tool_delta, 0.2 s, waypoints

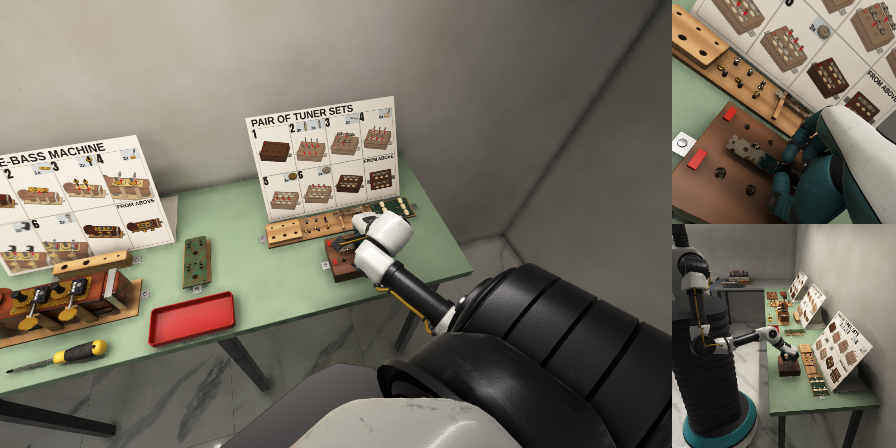R 63 690 479, -1 100 5, -26 -5 96, 5, tips 18 32 107, 18 60 108, 6 44 65, -10 41 58, -22 41 53. Base. Head -38 52. Camera 747, 0 78 62, 100 0 0

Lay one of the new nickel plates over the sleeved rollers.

R506476502501500500495t500503498i501496498m500500500r500500500l500500500 B500500500
